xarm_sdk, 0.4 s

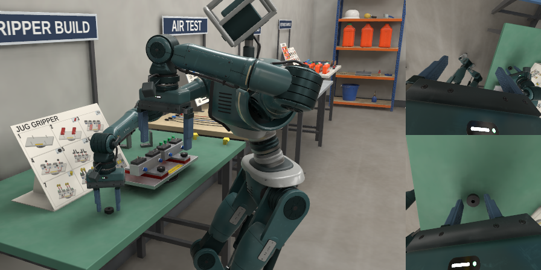R 515 77 22, -2 2 -100, 98 -18 -2, 48. L 381 383 316, 0 0 -100, 71 -71 0, 110. Base. Camera 532 1264 578, -25 -93 -27, -96 26 0
right.set_servo_cartesian([514.8, 77.3, 22.0, -178.9, -0.7, 79.8])
right.set_gripper_position(371)
left.set_servo_cartesian([381.3, 382.9, 315.8, 179.8, 0.1, 45.0])
left.set_gripper_position(850)
base.move(0.0, 0.0, 0.0)

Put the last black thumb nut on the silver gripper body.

right.set_servo_cartesian([514.9, 77.2, 15.1, -178.9, -0.7, 79.8])
